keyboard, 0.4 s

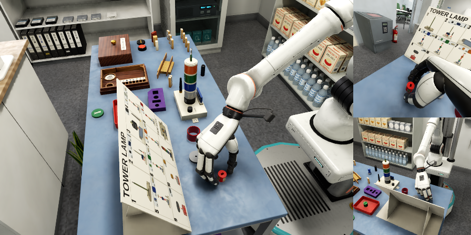R 136 684 409, 17 94 -29, -87 1 -49, 44, tips 22 34 177, 34 99 178, 9 99 178, -14 57 93, -30 55 85. Base. Camera 710, -1 71 70, 100 2 0

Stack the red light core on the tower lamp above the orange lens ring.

> x15 thumb -1 9 0 index 0 -9 0 middle 0 -7 0
